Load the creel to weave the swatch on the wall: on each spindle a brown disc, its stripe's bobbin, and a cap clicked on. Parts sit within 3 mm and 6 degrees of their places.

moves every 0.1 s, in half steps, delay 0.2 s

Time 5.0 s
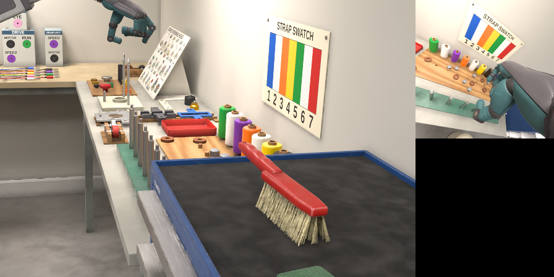C517 R452560640503600508600497502028t516515607i516580608m506536587r492531578l482533570e401521624

R523528598510516499500
R523532595508518500500
R523534595507518499500
R523538595509518497500
R522544594509518497500
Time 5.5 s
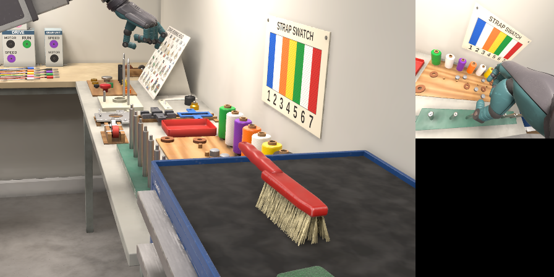C517 R458568668506599515599496484028t516515607i516580608m506536587r492531578l482533570e405527649

R520548589509518497500
R520554586509518497500
R520560584507518499500
R519566579507518499500
R518572575507518499500
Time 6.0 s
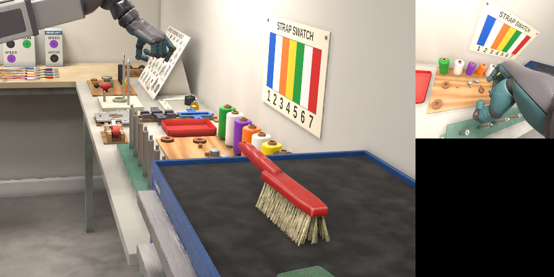C517 R464581694512597520594496466028t516515607i516580608m506536587r492531579l482533570e410538674

R515576567510518499500
R514582560510518499500
R512588552507518499500
R511594545507516499500
R510598535507518499500
